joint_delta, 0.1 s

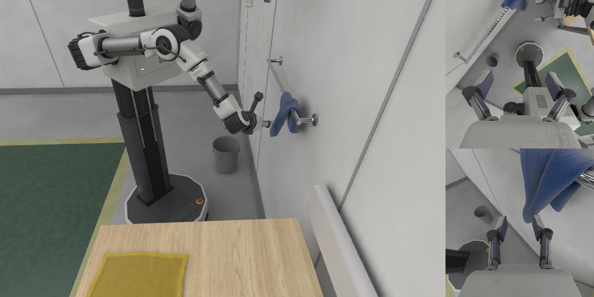R joints 109 -20 66 84 -66 -133, 624 124 1122, -9 88 -46, 100 10 -1, 50. L joints 168 -5 81 5 -86 1, 497 209 1503, 0 0 -100, 0 -100 0, 96. Torso joints 841. Camera 1106 -645 1699, -52 58 -63, 74 67 0

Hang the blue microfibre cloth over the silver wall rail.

R550529566485476478500
